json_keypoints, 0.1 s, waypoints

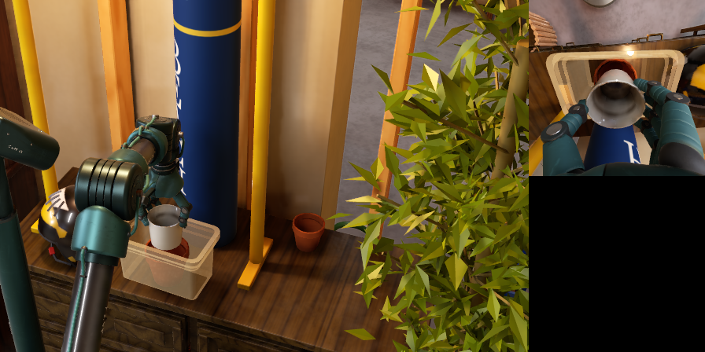R 192 634 216, -2 0 -100, -88 47 2, 78, tips 0 -51 144, 35 32 146, 12 47 147, -12 44 147, -35 32 146. Camera 242 -829 1437, 11 79 -60, 99 -10 4
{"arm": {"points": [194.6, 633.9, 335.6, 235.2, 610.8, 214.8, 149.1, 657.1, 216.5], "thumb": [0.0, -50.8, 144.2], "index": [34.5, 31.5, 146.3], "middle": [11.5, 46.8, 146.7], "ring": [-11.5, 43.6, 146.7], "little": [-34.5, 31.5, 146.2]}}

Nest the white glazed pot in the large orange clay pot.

{"arm": {"points": [193.3, 633.8, 273.7, 229.0, 614.2, 153.4, 155.8, 654.0, 154.0], "thumb": [0.0, -35.5, 143.7], "index": [34.5, 28.4, 145.8], "middle": [11.5, 37.4, 146.7], "ring": [-11.5, 34.0, 145.9], "little": [-34.5, 25.7, 144.8]}}
